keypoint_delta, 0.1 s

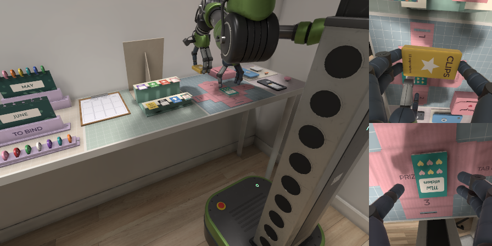R 205 343 871, 0 100 0, 90 0 44, 81, tips 0 -50 145, 12 48 147, -12 48 147. L 65 256 851, 0 100 0, -43 0 90, 79, tips 0 49 145, 12 -47 146, -12 -47 146. Base. Camera 1199, -2 55 84, 100 3 0

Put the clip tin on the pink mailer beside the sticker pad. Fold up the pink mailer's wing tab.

R500501500496499498504499502t500496501i500505500m500505501 L500500500506500487494500513t500488499i500510500m500510500 B500500500
